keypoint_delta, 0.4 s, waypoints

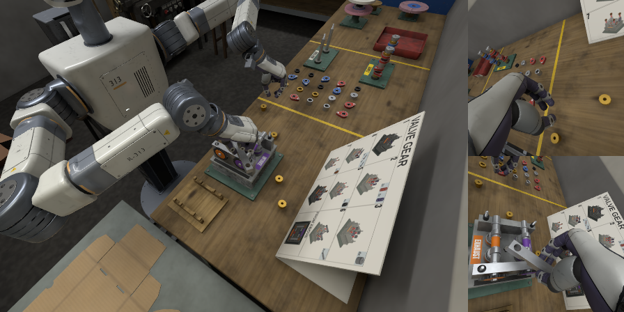R -13 464 368, 0 100 0, 92 0 39, 13, tips 16 33 124, 24 61 125, 6 60 126, -10 43 56, -22 42 51. L 109 521 662, 0 100 0, -100 0 -1, 12, tips 15 -33 125, 24 -60 126, 7 -60 125, -10 -41 66, -21 -39 60. Camera 657, -5 80 60, 100 6 0

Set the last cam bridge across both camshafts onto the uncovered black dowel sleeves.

R533508596517499499483499503t501513496i499493498m500492497r500500500l501499501 L500500500495500500504500500t500500500i500500500m500500500r500500500l500500500
